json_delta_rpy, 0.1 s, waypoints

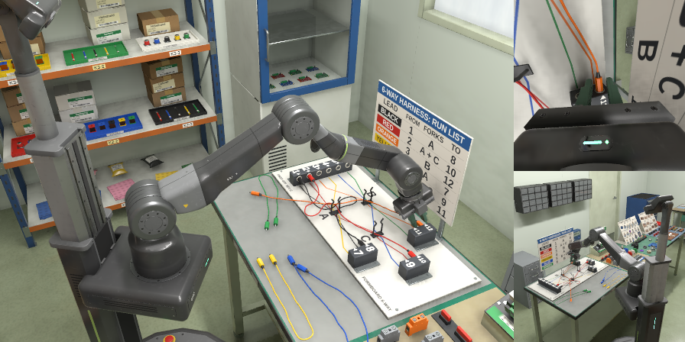R 771 342 57, 31 21 -93, 76 53 37, 26. Base. Camera 559 -887 1054, -19 80 -56, 98 21 -4

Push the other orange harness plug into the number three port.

{"arm": {"position": {"x": -17.5, "y": -3.8, "z": 30.6}, "rotation": {"roll": -0.1, "pitch": 0.4, "yaw": 0.4}}, "base": {"forward": 0.0, "left": -0.1, "turn_left": -0.1}}
